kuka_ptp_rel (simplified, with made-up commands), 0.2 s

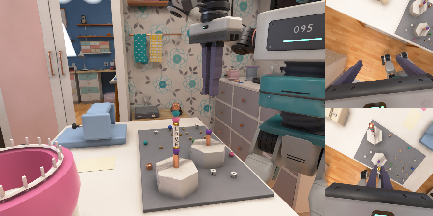R joints 119 25 -107 94 -65 85 -107, 453 -91 989, 0 0 -100, -15 -99 0, 13. L joints 131 55 -100 115 -59 101 -118, 355 234 1065, 0 0 -100, 0 -100 0, 128. Torso joints 306. Base. Camera 868 231 1078, -60 -76 -25, -78 63 -2

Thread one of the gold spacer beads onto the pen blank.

R: PTP_REL {A1 -0.42, A2 -0.01, A3 -0.21, A4 0.17, A5 -0.40, A6 -0.44, A7 0.11}
R: GRIP(10.0)
